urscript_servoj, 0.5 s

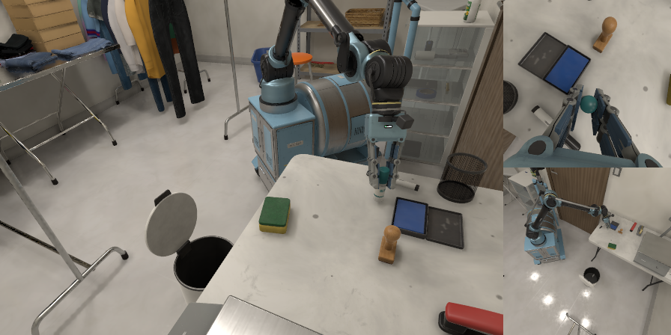R joints -87 40 112 -11 66 -156, 355 926 809, 19 39 -90, 90 -43 0, 23. Camera 809 1402 1295, -21 -79 -58, -95 31 -8
servoj([-1.5124, 0.6913, 1.9506, -0.1949, 1.1535, -2.7143])
rq_move(205)

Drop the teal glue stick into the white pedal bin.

servoj([-1.4469, 0.5685, 1.9034, -0.1722, 1.1459, -2.7660])
rq_move(255)
